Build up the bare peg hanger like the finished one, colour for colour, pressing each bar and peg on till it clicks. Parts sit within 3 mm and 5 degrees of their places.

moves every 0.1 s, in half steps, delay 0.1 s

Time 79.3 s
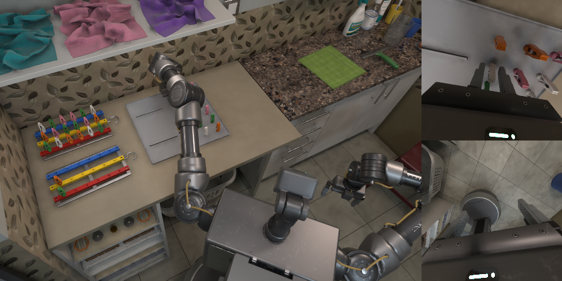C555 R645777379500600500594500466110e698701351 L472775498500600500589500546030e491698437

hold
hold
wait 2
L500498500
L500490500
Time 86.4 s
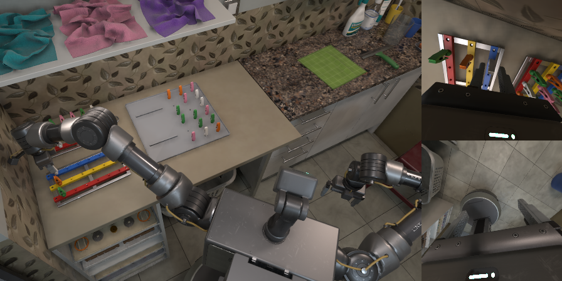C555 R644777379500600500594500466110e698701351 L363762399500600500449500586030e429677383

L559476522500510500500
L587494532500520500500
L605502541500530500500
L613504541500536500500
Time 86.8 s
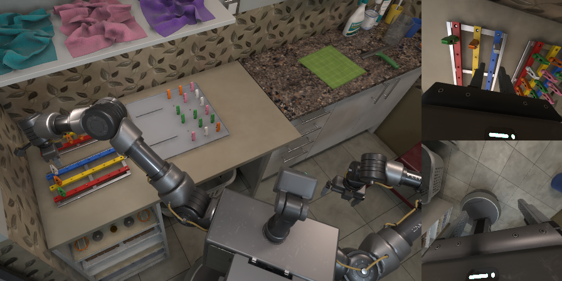C555 R644777379500600500594500466110e698701351 L371756402500600500453500588030e439670389

L613504541500538500500e594474560
L611504541500538498500e595478552
L613504541500538498500e595482546
L613504541500536498500
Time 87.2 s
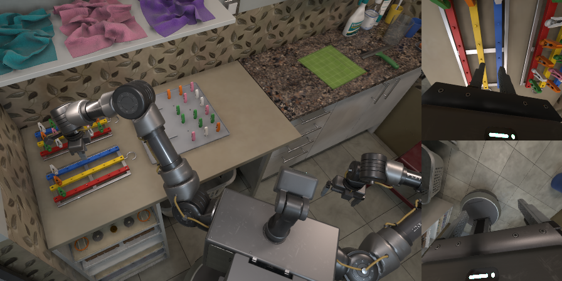C555 R645777379500600500594500466110e698701351 L396757412499600500479500598030e458664402

L613502541500536500500
L611502541500536500500
L611504539500536500500
L611504539500536498500e596496516
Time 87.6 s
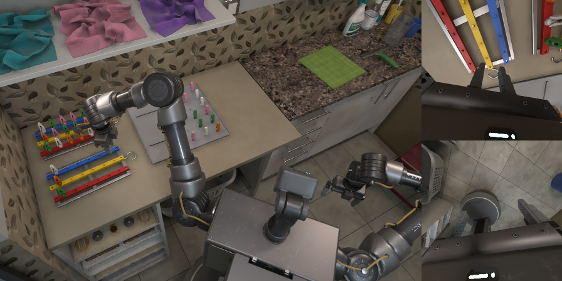C555 R645777379500600500594500466110e698701351 L418757420499600500505500600030e479663411

L611504541500538498500e594498508
L611502541500538498500e596500504
L611504541500536500500e596506502
L611504541500536500500e594506498
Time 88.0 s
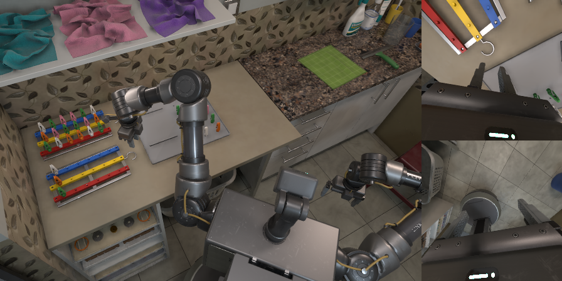C555 R645777379500600500594500466110e697701351 L441758429500600500531500595030e499663414

L611504539500536500500e590508492
L611504541500536498500
L613504541500538498500
L611504541500538500500
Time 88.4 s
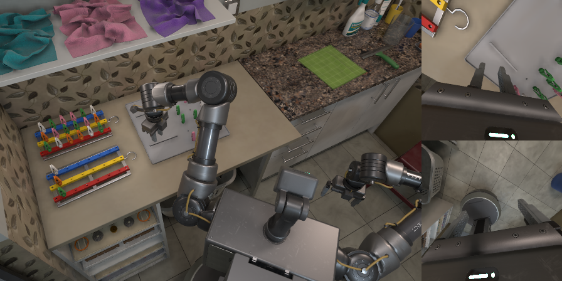C555 R645777379500600500594500466110e698701351 L460759436499600500551500586030e518664414

L611504541500536500500
L611504541500536498500e567512478
L611504541500536498500e559512478
L609502541500536498500e555514477
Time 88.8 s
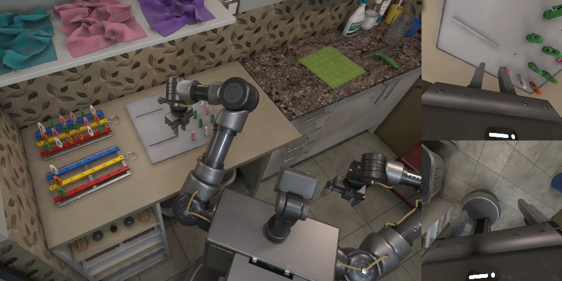C555 R645777379500600500594500466110e698701351 L486760446499600500574500567030e534668410

L607504539500536500500e551516481
L589508532500528500500e532508485
L565512524500516498500e514500488
L536510515502506498500e500496494
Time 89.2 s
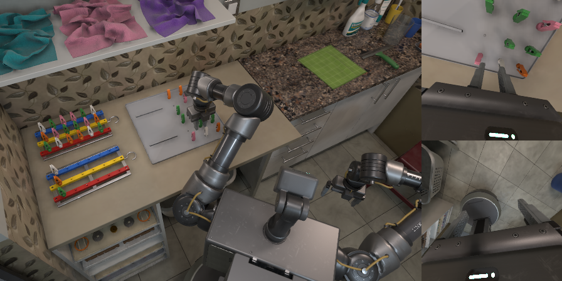C555 R645777379500600500594500466110e698701351 L507761454499600499588501548030e544671406

hold
hold
hold
hold
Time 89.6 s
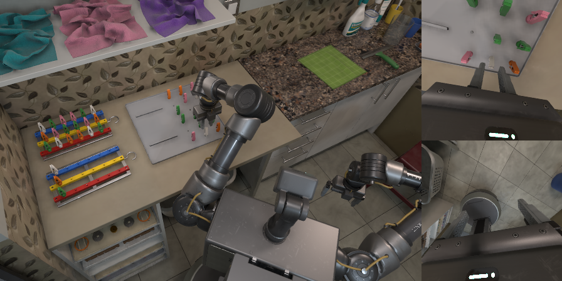C555 R645777379500600500594500466110e698701351 L511763456500600500589500546030e544670406

L500532500
L498562498
L500566498
L500546500
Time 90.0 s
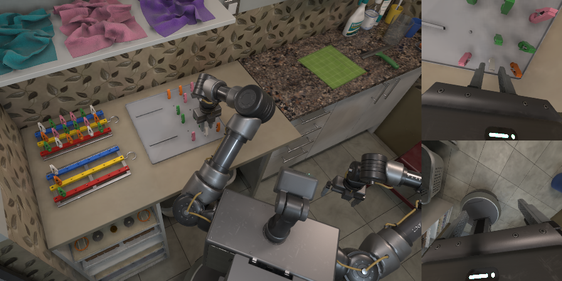C555 R645777379500600500594500466110e698701351 L511768455500600500589500546030e545673408

L500522500
L498508498
hold
hold
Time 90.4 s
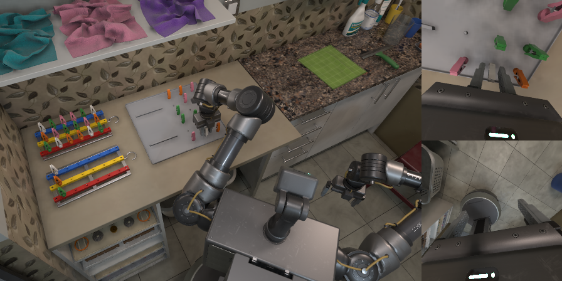C555 R645777379500600500594500466110e698701351 L511775455500600500589500546030e547677411

L500500502500500500470
hold
hold
hold
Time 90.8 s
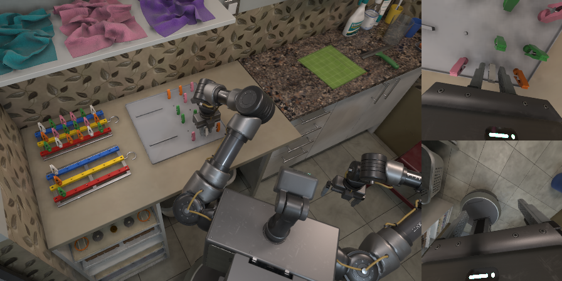C555 R645777379500600500594500466110e698701351 L511775456500600500589500546029e546677411

hold
hold
L500498500
L500490500
L498478498
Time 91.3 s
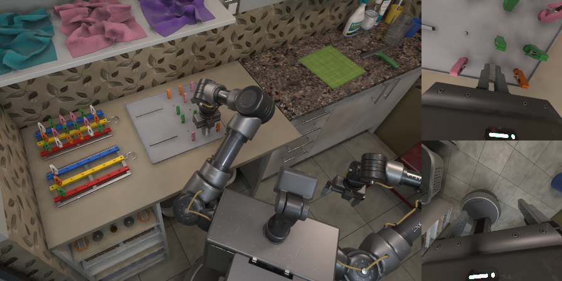C555 R645777379500600500594500466110e698701351 L511775456500600500589500546011e546677411

L490460492e488470484
L478442485500498500500
L463430477500494500500
L447430469498486500500
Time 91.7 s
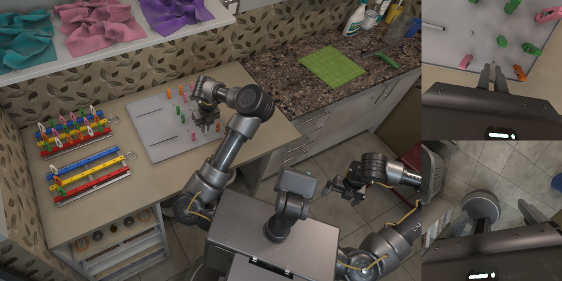C555 R645777379500600500594500466110e698701351 L509767454500600501589500546011e545672408

L431452460498478500500
L419478454498470500500
L411498450500464500500e460480503
L405504446500462500500e452480507
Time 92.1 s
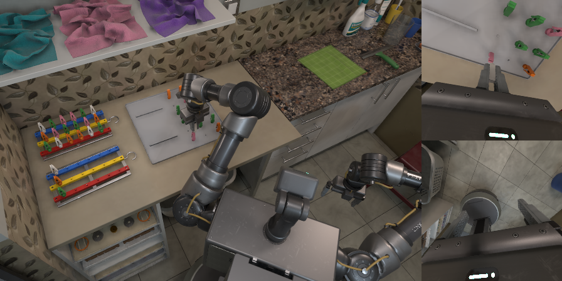C555 R645777379500600500594500466110e698701351 L496757447500600500581500558011e539665404

L401506443500462502500e446484513
L401506443498462502500
L403506443498462500500
L403506443500462500500
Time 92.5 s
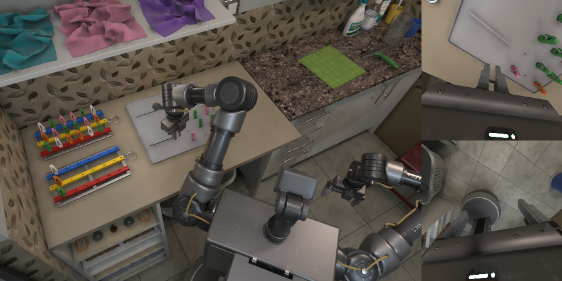C555 R645777379500600500594500466110e698701351 L477758435500600500563500577011e528661406

L401506443500462502500
L401506443500460502500e420490510
L401506443500460502500e414490506
L403506443500462500500e410492504
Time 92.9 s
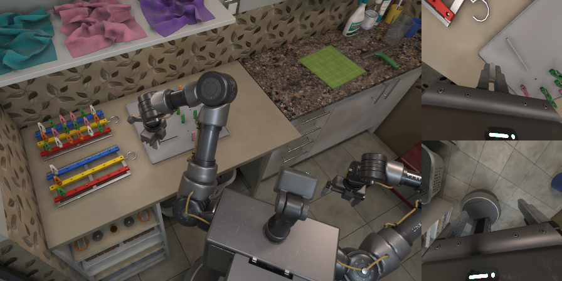C555 R645777379500600500594500466110e698701351 L458760424500600500540500592011e513659409

L403506443498462500500e408496502
L403506443498462500500
L401506443500462502500
L403504443500462502500
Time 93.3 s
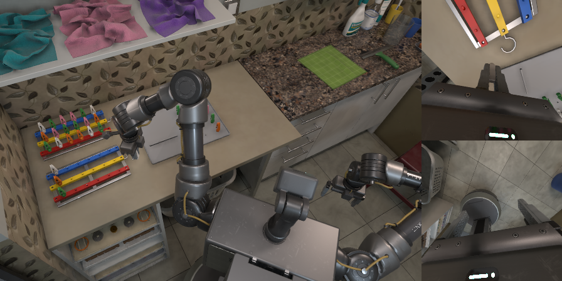C555 R645777379500600500594500466110e698701351 L439761412501600500514500599011e494658409

L403504443500462502500
L403506443500462500500
L403506445500462500500e405506468
L403506443500462500500e409506462
